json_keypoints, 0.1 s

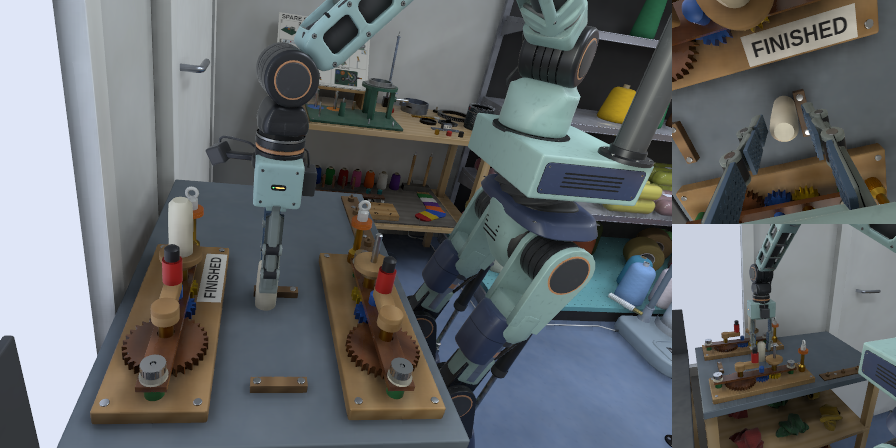R 537 256 66, 0 0 -100, 0 -100 0, 46. Base. Camera 572 824 447, -19 -87 -46, -98 14 15
{"arm": {"points": [537.0, 255.9, 186.3, 536.9, 288.8, 66.3, 537.0, 223.1, 66.3]}, "base": [0.0, 0.0, 0.000]}

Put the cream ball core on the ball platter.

{"arm": {"points": [537.0, 255.9, 186.5, 537.1, 275.4, 66.6, 537.1, 236.7, 66.5]}}
